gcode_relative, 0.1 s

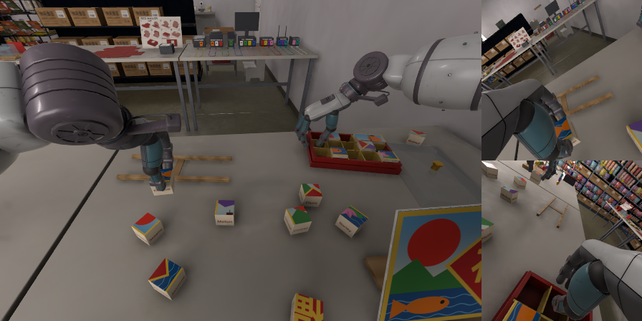R 727 -447 47, 0 0 -100, 46 89 0, 23, tips 22 36 153, 30 79 155, 6 79 154. L 639 30 120, 0 0 -100, -98 20 0, 40, tips 21 -28 153, 30 -88 154, 5 -88 154. Base. Camera 267 -28 430, 73 -25 -63, -33 -94 0

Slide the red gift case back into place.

T1 G91 G1 X0.5 Y-0.1 Z-2.0 A0.0 B0.0 C0.0 S22.0
T1 M100 (thumb) 0.1 -1.2 1.0
T2 G91 G1 X0.0 Y0.0 Z0.0 A0.0 B0.0 C0.0 S25.1
